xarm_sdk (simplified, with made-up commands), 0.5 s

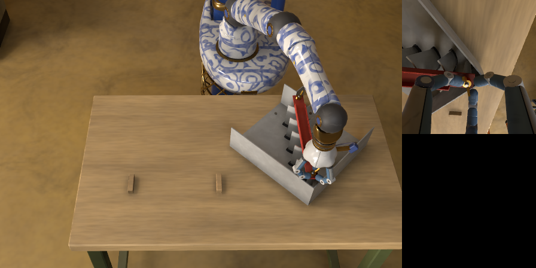R 661 180 973, 0 1 -100, 91 -41 0, 21, tips 0 -18 133, 16 9 133, -11 16 132. Base. Camera 1427 -157 2141, -62 1 -79, 1 100 1
arm.set_servo_cartesian([660.6, 180.4, 972.9, -179.8, -0.3, 66.1])
arm.set_gripper_position(126)
arm.move_thumb(0.0, -18.4, 132.9)
arm.move_index(15.7, 8.9, 132.9)
arm.move_middle(-11.2, 15.7, 132.2)
base.move(0.0, 0.0, 0.0)

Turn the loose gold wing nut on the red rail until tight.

arm.set_servo_cartesian([657.4, 180.0, 972.6, -179.6, -0.1, 29.0])
arm.set_gripper_position(123)
arm.move_thumb(0.0, -17.4, 132.2)
arm.move_index(15.5, 8.9, 132.9)
arm.move_middle(-20.9, 1.4, 131.6)
base.move(0.0, -0.1, 0.0)
